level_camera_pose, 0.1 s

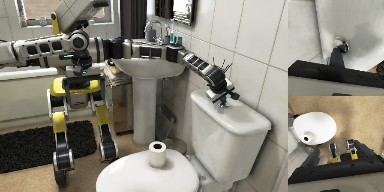R -210 365 731, 0 100 0, -94 0 -33, 110. L 371 470 918, 43 76 49, -80 57 -17, 0. Camera 784, 0 44 90, 100 0 0
R447591433500600500406500467110 L593618479543576549420557483000

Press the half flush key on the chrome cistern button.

R448591433500600500406500467110 L593620479543576548419556483000
